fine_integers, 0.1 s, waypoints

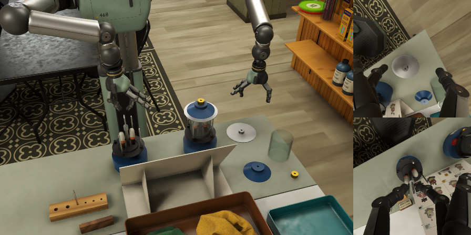R 445 -50 287, 6 9 -99, 36 93 10, 15, tips 0 -17 145, 23 99 132, 0 16 147, -23 102 129. L 377 560 159, 1 0 -100, 62 78 1, 106, tips 0 63 145, 23 -102 129, 0 -61 147, -23 -101 131. Base. Camera 1596 -135 1146, -75 20 -63, 27 96 -2
44544,-4951,28695,5722,30405,1479,1540,0,-1715,14530,2303,9926,13214,0,1595,14689,-2303,10240,12926,37716,55988,15865,10309,29570,43,10607,0,6251,14518,2303,-10213,12942,0,-6126,14664,-2303,-10072,13089,0,0,0

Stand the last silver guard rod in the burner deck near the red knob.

50172,-11024,27157,5331,30531,1442,1447,0,-1731,14527,2303,10319,12824,0,1607,14685,-2303,10247,12918,37742,55949,15875,10396,29499,-50,10586,0,6238,14526,2303,-10186,12906,0,-6023,14685,-2303,-10341,12833,-47,26,5
